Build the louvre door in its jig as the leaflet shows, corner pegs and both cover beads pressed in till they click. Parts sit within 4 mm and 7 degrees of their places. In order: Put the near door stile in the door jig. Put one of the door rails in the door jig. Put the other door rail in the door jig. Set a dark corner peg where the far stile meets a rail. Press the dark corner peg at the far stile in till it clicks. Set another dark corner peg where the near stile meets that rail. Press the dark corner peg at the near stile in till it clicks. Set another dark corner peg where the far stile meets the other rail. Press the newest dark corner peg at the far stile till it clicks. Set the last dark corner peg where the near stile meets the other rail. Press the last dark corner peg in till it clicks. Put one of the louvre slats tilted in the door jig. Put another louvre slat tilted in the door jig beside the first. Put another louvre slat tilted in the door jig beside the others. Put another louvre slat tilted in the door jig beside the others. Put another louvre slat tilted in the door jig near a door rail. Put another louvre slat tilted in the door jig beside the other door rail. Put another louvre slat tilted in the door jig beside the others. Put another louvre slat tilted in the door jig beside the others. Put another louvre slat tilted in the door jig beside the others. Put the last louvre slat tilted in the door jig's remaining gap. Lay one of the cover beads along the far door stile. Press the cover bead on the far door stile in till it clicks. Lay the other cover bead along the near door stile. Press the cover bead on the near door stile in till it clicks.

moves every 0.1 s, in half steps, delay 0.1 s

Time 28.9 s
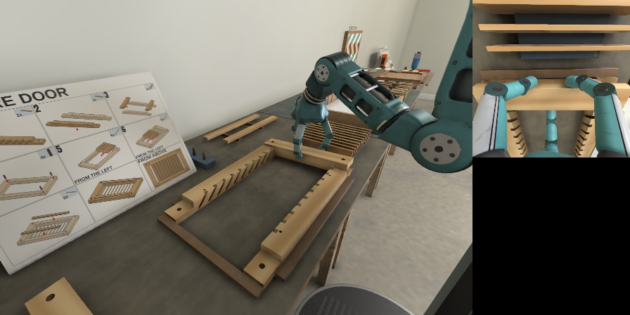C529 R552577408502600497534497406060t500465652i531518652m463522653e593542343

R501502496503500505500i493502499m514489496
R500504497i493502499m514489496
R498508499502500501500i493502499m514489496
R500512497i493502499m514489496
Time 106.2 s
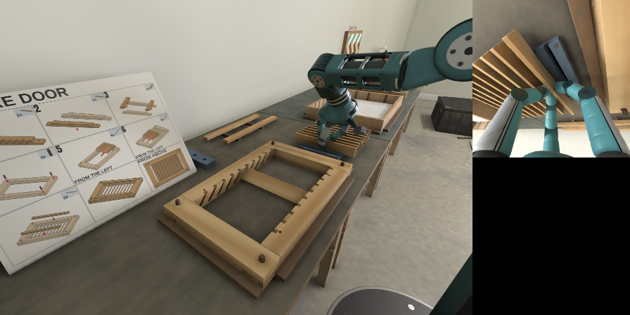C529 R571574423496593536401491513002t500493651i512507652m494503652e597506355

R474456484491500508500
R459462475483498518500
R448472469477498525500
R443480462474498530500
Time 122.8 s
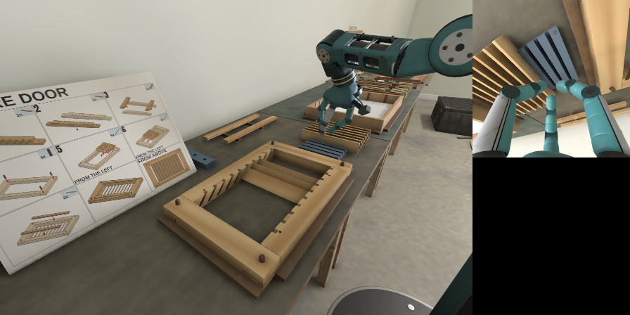C529 R574569428490595528402486513020t500482653i516509652m484509653e599505359

R527528524516502487500
R514518514509502492500
hold
hold
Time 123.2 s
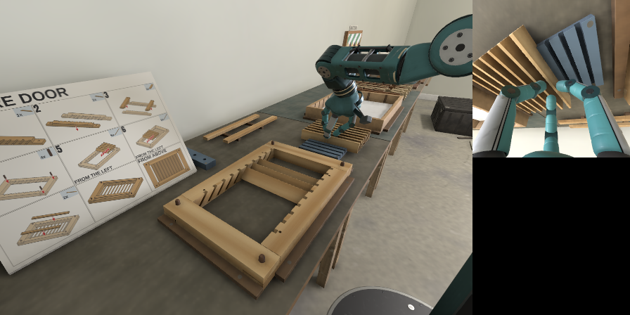C529 R578573432496594535401491512020t500482653i516509652m484509653e598505359

hold
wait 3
R502510501
R502518501503500500500t500503500i498499500m503498500
R502520501t500505500i496498500m505497500
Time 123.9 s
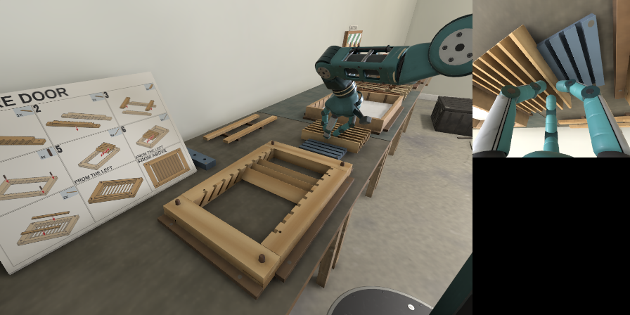C529 R578574432496594535401491513020t500482653i516509652m484509653e598505360

R501518498t500505500
R500512500t500505500i496498500m505497500
Rt500505500i498499500m505497500
Rt500505500i500500499m505497500
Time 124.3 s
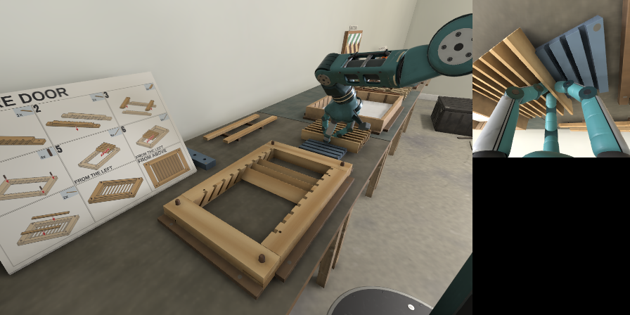C529 R578577432496593536401491512010t500488653i513508653m489506653e598505360

Rt500506499i500500499m506497499
Rt500503498i495497497m505497497
Rt500507496i486492493m510494493
Rt500512492i481489489m517490487
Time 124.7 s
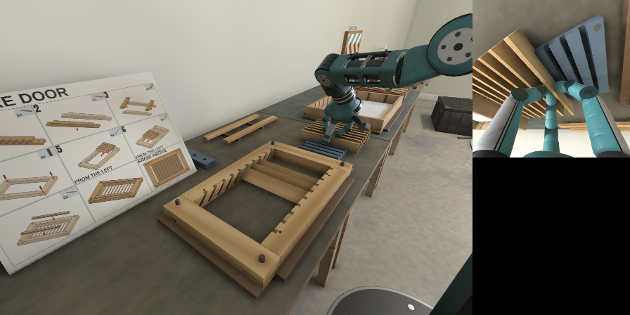C529 R578577432496593536401491512005t500492652i514508652m493504653e598505360

Rt500513492i480489489m518489487
Ri481489489
hold
R500498500i481489488
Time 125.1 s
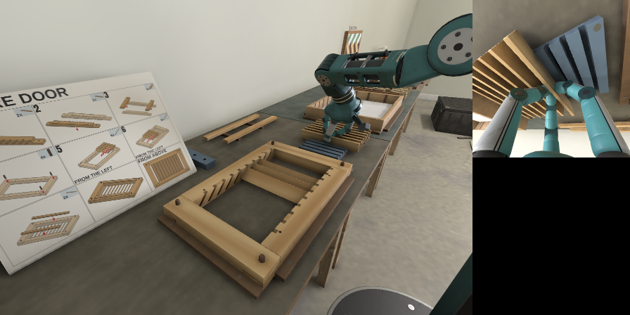C529 R578577432496593536401491512002t500493651i512507652m494503652e598505360

R497488500
R494474498
R486462492496500505500
R477460484491498508500
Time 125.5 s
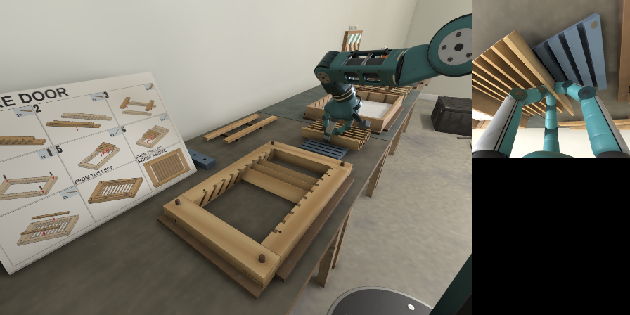C529 R578574432496593536401491512002t500493651i512507652m494503651e598505359

R463468473483498518500
R455480464476498524500
R452488457473498527500
R451488456472498529500
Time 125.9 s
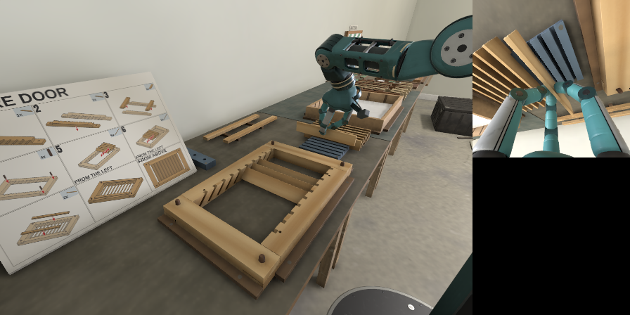C529 R571568426486595526403482513002t500493651i512507652m494503651e598505359

R451490453472498529500
R449490455470500528500
R449494455470500528500
R451496453468498528500
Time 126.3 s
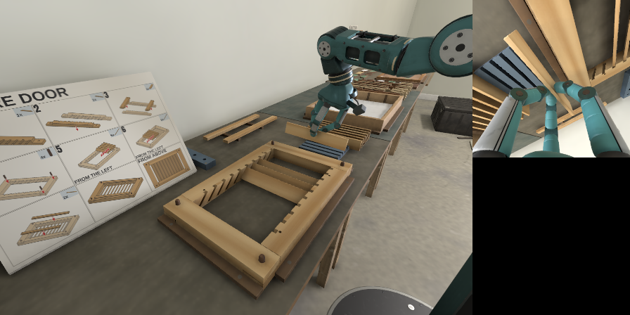C529 R558566415464593505408464518002t500493651i512507652m494503651e598505360

R451504449467498525500
R452508444467500522500
R456518440467502519500
R462524442469502516500
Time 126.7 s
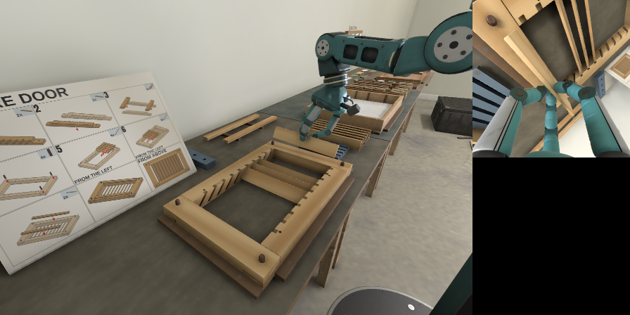C529 R548567404449585484415454528002t500493651i512507652m494503651e597504362

R473526453477502510500
R484520469485500506500
R494512485
hold
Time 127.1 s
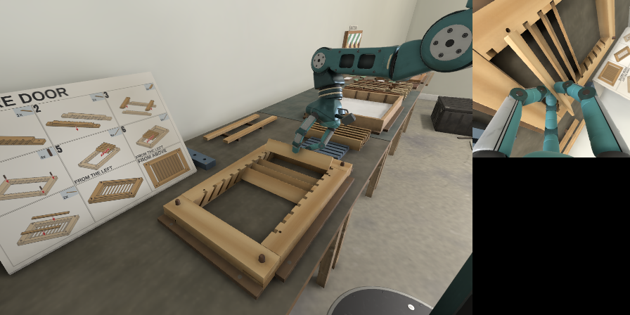C529 R543571395443578473419453535002t500493651i512507652m494503651e596504363

hold
hold
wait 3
R503506505497502500500
R507514511
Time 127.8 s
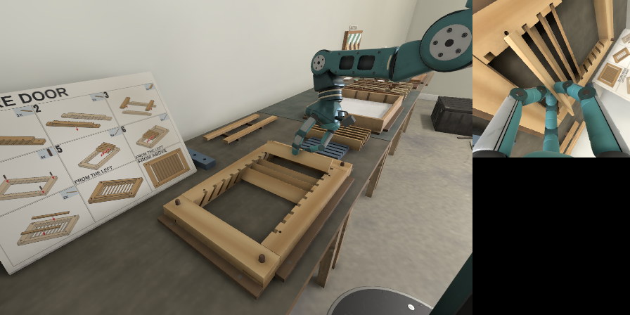C529 R543572395443578472419453536002t500493651i512507652m494503651e596504363

R504512511499500502500
R499506507
R501504506502496501500
R502504504503496502500
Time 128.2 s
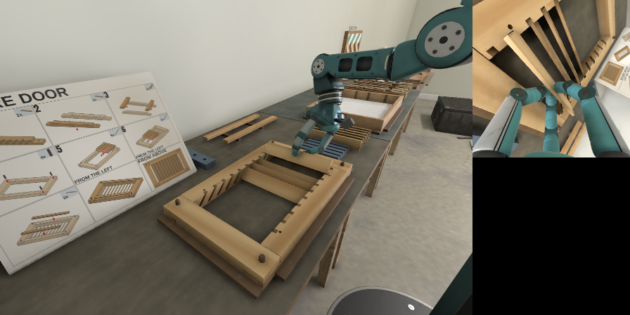C529 R543574397443577472419453535002t500493651i512507652m494503651e596503365

R502504501503496502500
R500504497
R499506494499500502500
R497508495496502502500
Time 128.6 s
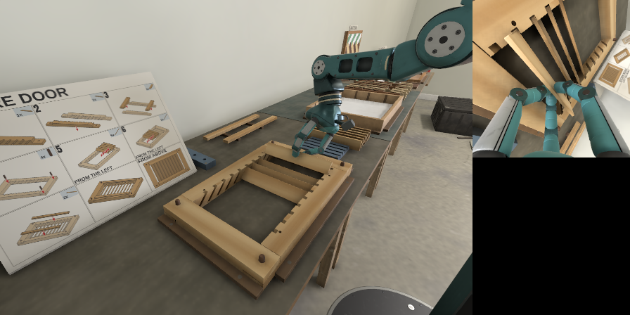C529 R543575396442576471419451533002t500493651i512507652m494503651e596503365

R497510495493500505500
R497510498491500508500
R498506499492500507500
hold
